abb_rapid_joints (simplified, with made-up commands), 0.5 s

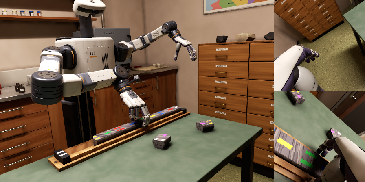R joints 73 38 -91 129 36 -95 98, 456 -100 43, 0 1 -100, 99 -15 0, 62, tips 15 8 125, 24 85 126, 6 85 125, -10 40 66, -22 39 60. L joints 61 107 -40 123 95 -69 23, 400 440 267, 0 0 -100, -100 0 0, 96, tips 15 12 123, 21 -106 124, 4 -106 125, -13 -107 122, -28 -104 102. Torso joints 686. Base. Camera 1024 -783 366, -62 75 -21, 78 63 -6
T_ROB_R: MoveAbsJ [73.4,38.4,-90.9,129.1,36.4,-95.0,98.1], v10, fine, tool0;
T_ROB_R: g_MoveTo 62.1;
T_ROB_R: Set_thumb [15.2,8.2,124.5];
T_ROB_R: Set_index [23.8,85.3,125.6];
T_ROB_R: Set_middle [6.2,85.3,125.5];
T_ROB_R: Set_ring [-9.6,39.9,65.7];
T_ROB_R: Set_little [-21.7,38.9,59.8];
T_ROB_L: MoveAbsJ [61.1,107.0,-40.5,123.2,95.1,-68.9,23.1], v10, fine, tool0;
T_ROB_L: g_MoveTo 96.0;
T_ROB_L: Set_thumb [15.1,12.0,123.1];
T_ROB_L: Set_index [21.1,-105.7,124.2];
T_ROB_L: Set_middle [4.0,-106.2,125.3];
T_ROB_L: Set_ring [-12.5,-106.9,121.5];
T_ROB_L: Set_little [-28.1,-104.4,102.2];
Set_torso [686.4];
Set_base [0.0,0.0,0.0];

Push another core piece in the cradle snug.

T_ROB_R: g_MoveTo 29.0;
T_ROB_R: Set_thumb [15.2,22.6,124.2];
T_ROB_R: Set_index [23.8,71.2,125.2];
T_ROB_R: Set_middle [6.2,73.4,125.2];
T_ROB_R: Set_little [-21.5,38.9,59.9];
